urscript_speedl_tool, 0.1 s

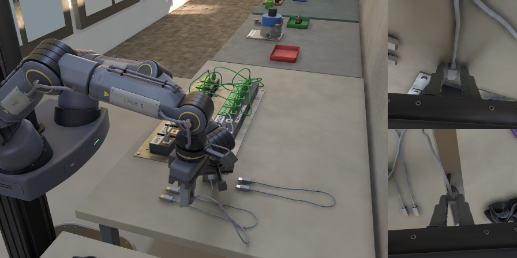R -17 586 696, -8 100 4, -40 0 -91, 15. L 49 737 969, -5 87 50, -99 0 -11, 26. Base. Camera 754, 0 50 86, 100 0 0

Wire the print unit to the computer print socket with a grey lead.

speedl(in_tool([0.000, 0.000, 0.000, 0.00, 0.00, 0.00]), a=5) # right
rq_move(255) # right
speedl(in_tool([0.000, 0.000, 0.000, 0.00, 0.00, 0.00]), a=5) # left
rq_move(255) # left
set_base([0.000, 0.000, 0.00])
